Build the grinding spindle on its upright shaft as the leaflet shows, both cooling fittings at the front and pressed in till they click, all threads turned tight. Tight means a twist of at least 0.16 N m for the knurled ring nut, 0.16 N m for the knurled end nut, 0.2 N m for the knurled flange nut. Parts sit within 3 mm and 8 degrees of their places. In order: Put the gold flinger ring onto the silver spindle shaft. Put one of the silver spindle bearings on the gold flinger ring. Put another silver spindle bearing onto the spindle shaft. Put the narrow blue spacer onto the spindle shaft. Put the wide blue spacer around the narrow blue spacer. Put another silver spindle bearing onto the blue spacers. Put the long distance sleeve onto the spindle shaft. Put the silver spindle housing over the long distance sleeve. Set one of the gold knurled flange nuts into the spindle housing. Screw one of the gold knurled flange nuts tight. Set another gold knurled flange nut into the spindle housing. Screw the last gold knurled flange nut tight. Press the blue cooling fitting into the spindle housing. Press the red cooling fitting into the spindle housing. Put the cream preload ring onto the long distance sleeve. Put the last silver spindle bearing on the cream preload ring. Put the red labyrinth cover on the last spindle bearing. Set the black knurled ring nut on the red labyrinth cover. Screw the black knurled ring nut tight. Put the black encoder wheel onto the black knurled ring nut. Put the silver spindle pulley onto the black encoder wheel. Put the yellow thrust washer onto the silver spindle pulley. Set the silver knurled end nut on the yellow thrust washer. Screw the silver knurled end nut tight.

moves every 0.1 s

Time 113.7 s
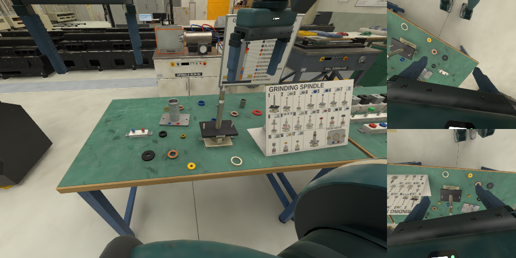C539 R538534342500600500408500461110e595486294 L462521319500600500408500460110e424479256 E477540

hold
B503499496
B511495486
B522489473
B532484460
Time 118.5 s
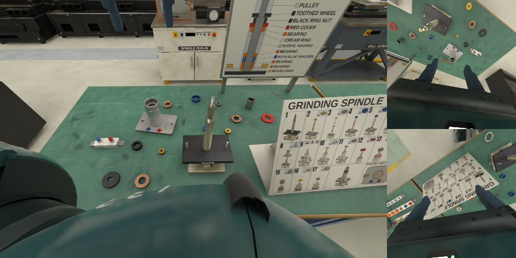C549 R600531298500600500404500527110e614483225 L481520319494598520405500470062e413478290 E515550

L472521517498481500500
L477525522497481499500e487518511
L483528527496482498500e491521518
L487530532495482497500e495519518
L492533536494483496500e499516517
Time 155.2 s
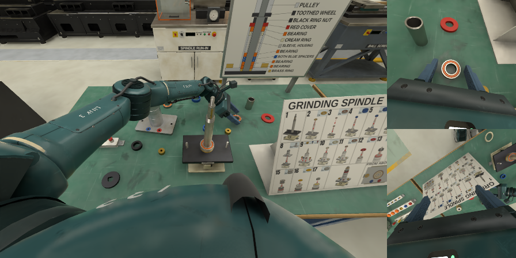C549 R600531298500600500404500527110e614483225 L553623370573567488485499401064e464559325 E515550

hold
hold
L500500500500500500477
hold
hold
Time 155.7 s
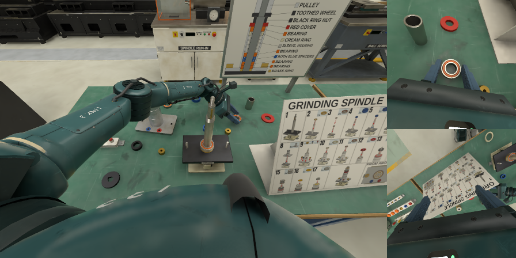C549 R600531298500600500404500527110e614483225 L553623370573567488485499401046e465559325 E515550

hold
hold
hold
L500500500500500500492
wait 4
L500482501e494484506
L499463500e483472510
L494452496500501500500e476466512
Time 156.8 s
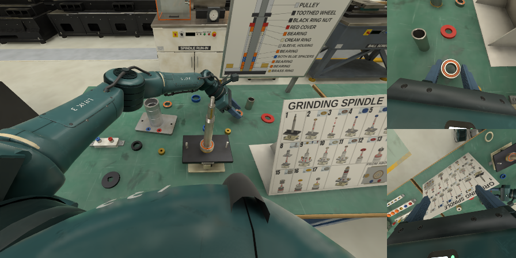C549 R600531298500600500404500527110e614483225 L552613370573567488485499401046e461553327 E515550

L489450490500502500500e470465510
L483451487500503500500e465466506
L480453484500504500500e466467503
L478454482500504500500e467469500
L478454481499504500500e469470497
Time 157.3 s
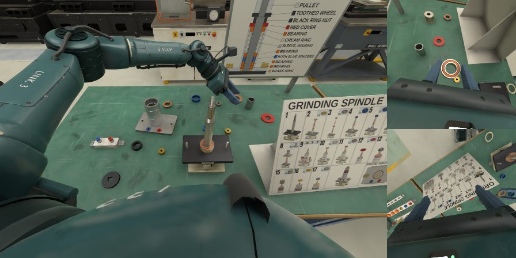C549 R600531298500600500404500527110e614483225 L542587362572567485480499402046e443534330 E515550

L478454480499504500500e470470494
L478455479500505500500
L478455478500505500500
L477456477500504500500
L476459473
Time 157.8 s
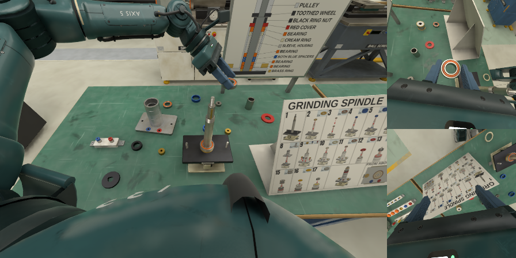C549 R600531298500600500404500527110e614483225 L530562350571567480473500404046e427520326 E515550

L475464469
L474470466499498500500e465481479
L473477462499496500500e463482475
L474485460500495500500
L477491460500494500500
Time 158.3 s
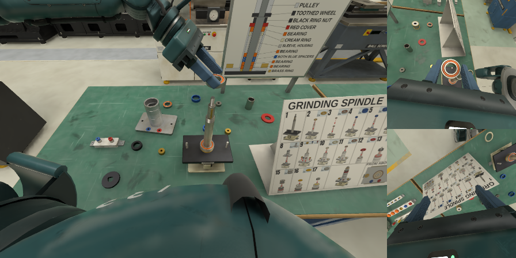C549 R600531298500600500404500527110e614483225 L516549329573567485480499402046e407510314 E515550

L487497469499495500500
L497501481499497500500
L501502491500498500500
L501501495
hold
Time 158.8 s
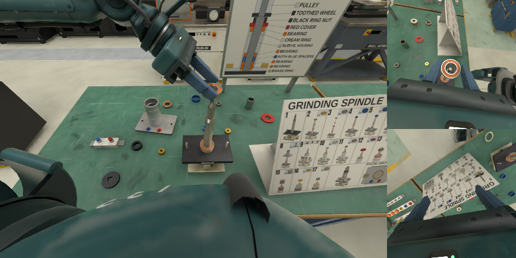C549 R600531298500600500404500527110e614483225 L514549321573567488485499401046e401509308 E515550

hold
hold
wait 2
L502511500500500500490
L504522499
L503522499
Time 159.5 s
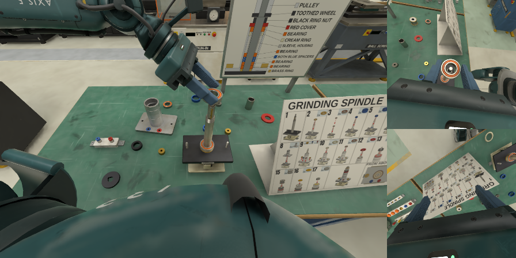C549 R600531298500600500404500527110e614483225 L515554321573567488485499401046e402510310 E515550

L501517500
L500515500
L500515500
L500517500e502502502
L499519500
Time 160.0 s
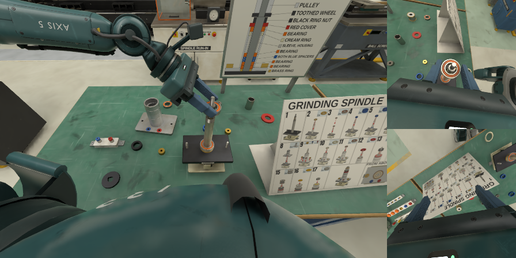C549 R600531298500600500404500527110e614483225 L515564321573567488485499401046e403513311 E515550

L500516500
L500514500
L500518500
L500528501
L500538501
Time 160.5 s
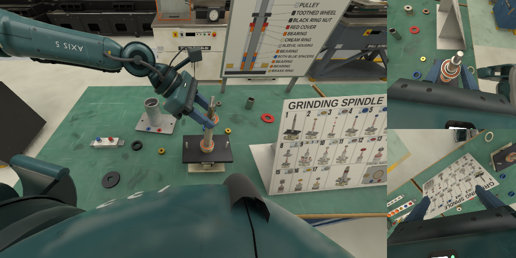C549 R600531298500600500404500527110e614483225 L515574321573567488485499401046e404516314 E515550

L500545501
L500546500e511514511
L500543500
L500532500
L500521500
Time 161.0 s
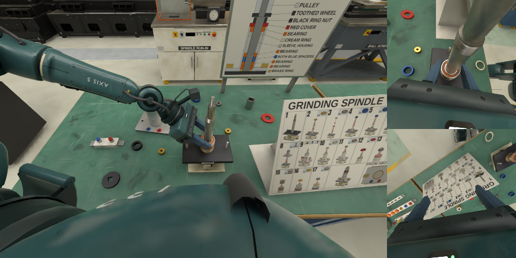C549 R600531298500600500404500527110e614483225 L515596321574567488485499401046e409525319 E515550

L500510500
L500503500
hold
hold
L500501500500500501510
L500501500500500501509
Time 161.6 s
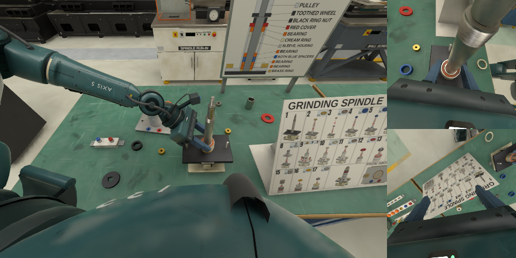C549 R600531298500600500404500527110e614483225 L515600321573567488485499401051e409526320 E515550

hold
hold
hold
hold
L488490504
L478482511
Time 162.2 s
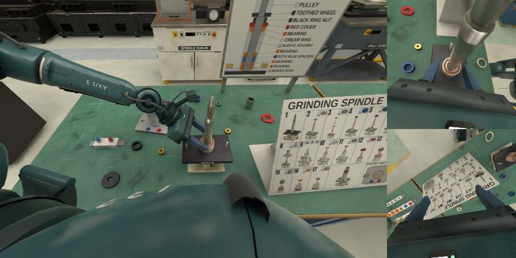C549 R600531298500600500404500527110e614483225 L511597322573567488485499401055e407526318 E515550

L478488526
L485501540500501501500
L493511546500502504500
L499516545501503506500
L509520542501502506500e531507520
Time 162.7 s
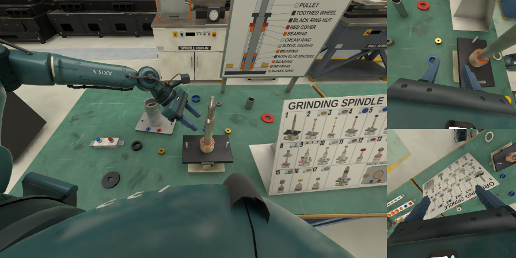C549 R600531298500600500404500527110e614483225 L506600342569571486482499402055e405533318 E515550

L518524536501501505500e538509522
L526527528501499502500
L528527519501497500500
L519523511501497500500
L509517505
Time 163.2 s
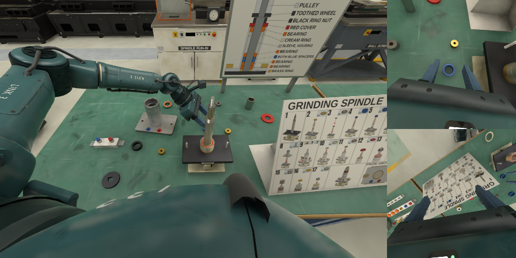C549 R600531298500600500404500527110e614483225 L518614355566574488484499401055e423541326 E515550

L503511501
L501506500500499499500
hold
hold
L500500500
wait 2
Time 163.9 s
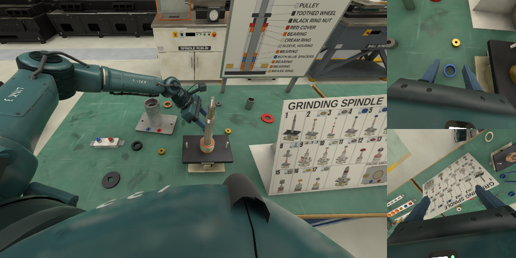C549 R600531298500600500404500527110e614483225 L518616355567573489485499401055e424544326 E515550

L500508500
L500515500
L500516499500500501500
L500512499
L500507500
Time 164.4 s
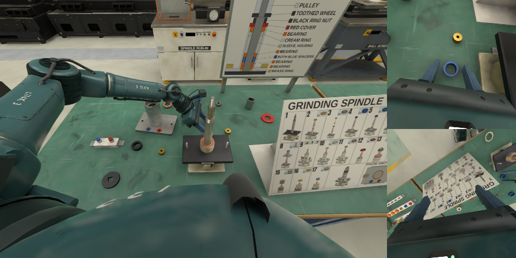C549 R600531298500600500404500527110e614483225 L518623355566574489485499401055e425547326 E515550

hold
L500500500
L500500499500500500477
hold
hold
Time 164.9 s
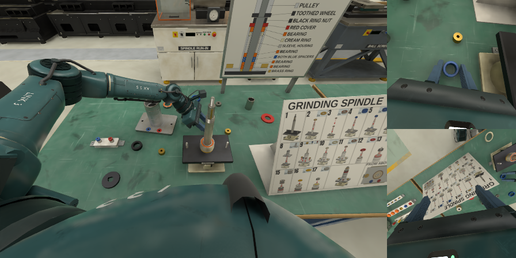C549 R600531298500600500404500527110e614483225 L519623355566574489485499401037e425548326 E515550

hold
hold
hold
L500500501500500500493
L500500501500500500504
L500500500
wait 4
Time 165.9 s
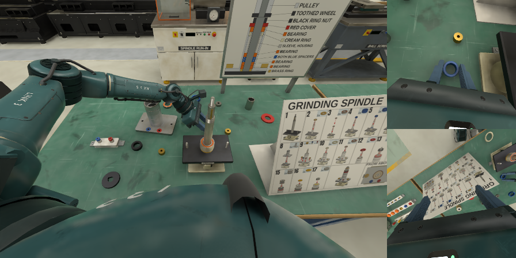C549 R600531298500600500404500527110e614483225 L519623355566574489485499401036e426548326 E515550

L500483500
L500466500
L498455499500502500500e492471500
L496452497500504500500
L494450496500506500500
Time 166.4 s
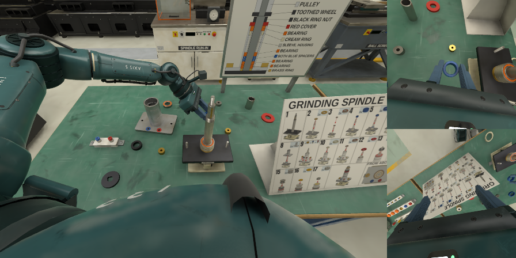C549 R600531298500600500404500527110e614482225 L517602355566574487481499402036e422536326 E515550

L494449494500508500500
L493450493500509500500
L492451491499510500500
L492451489499509499500e494480495
L493453486500508499500
